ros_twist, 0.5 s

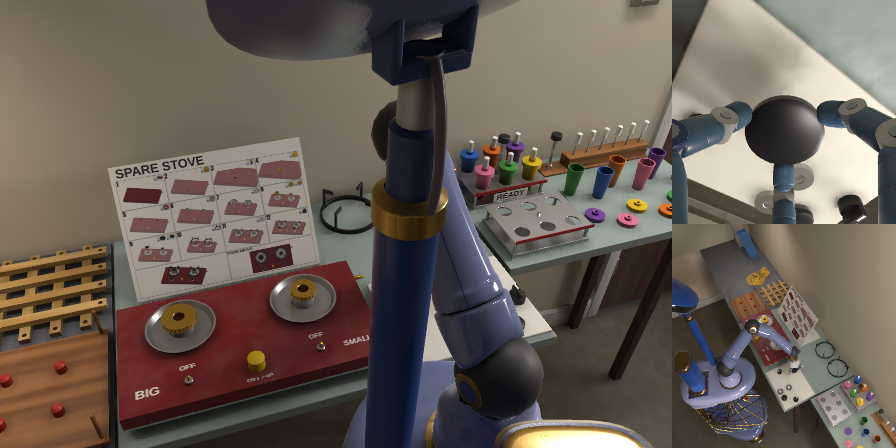R 511 31 83, 0 1 -100, 41 -91 -1, 54, tips 0 -35 146, 31 18 146, -30 17 146. Base. Camera -416 198 948, 78 2 -63, 2 -100 -1

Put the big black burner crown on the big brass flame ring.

twist: {linear: {x: -0.081, y: 0.257, z: 0.069}, angular: {x: 0.00, y: 0.01, z: 0.00}}
gripper: {position: 0.040}
thumb: {thumb_x: 0.000, thumb_y: 0.000, thumb_z: 0.000}
index: {index_x: 0.000, index_y: 0.000, index_z: 0.000}
middle: {middle_x: 0.000, middle_y: 0.000, middle_z: 0.000}
cmd_vel: {linear: {x: 0.000, y: 0.000}, angular: {z: 0.000}}
